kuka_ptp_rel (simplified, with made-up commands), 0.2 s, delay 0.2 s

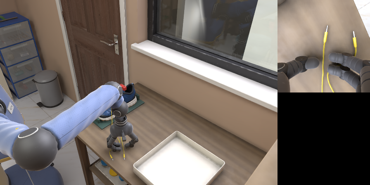R joints 140 60 -138 117 -77 19 -26, 636 -461 4, 0 1 -100, -96 26 0, 18, tips 0 -21 158, 15 20 160, -15 19 160. Torso joints 399. Base. Camera 374 -1256 961, 33 74 -59, 91 -42 -2

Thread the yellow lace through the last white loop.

PTP_REL {A1 -0.71, A2 -0.63, A3 0.19, A4 -1.53, A5 0.19, A6 0.21, A7 -0.86}
GRIP(18.0)
